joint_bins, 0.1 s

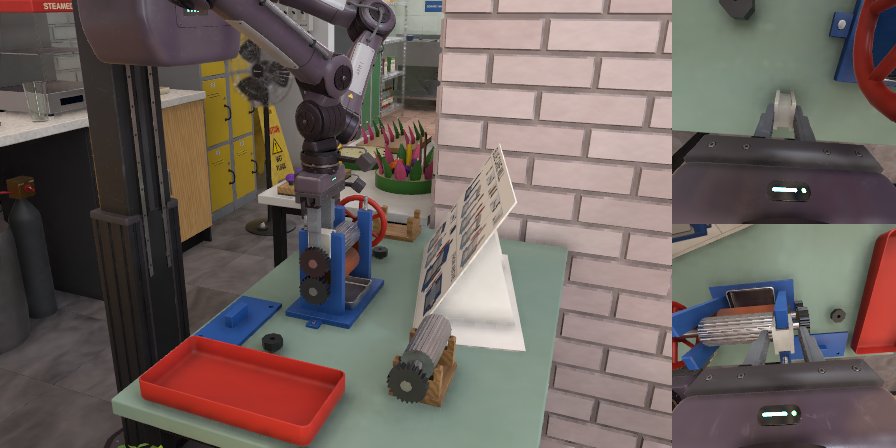R joints 87 18 -121 96 -58 -6 -18, 416 -65 165, 0 0 -100, 9 -100 0, 43. L joints 65 38 -126 103 -42 -30 -26, 286 167 41, 0 0 -100, 9 -100 0, 25. Torso joints 926. Base. Camera 908 -932 552, -44 83 -35, 88 47 0

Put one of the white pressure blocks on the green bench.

128 128 128 128 128 128 128 8 128 128 128 128 128 128 128 151 128 128 128 128
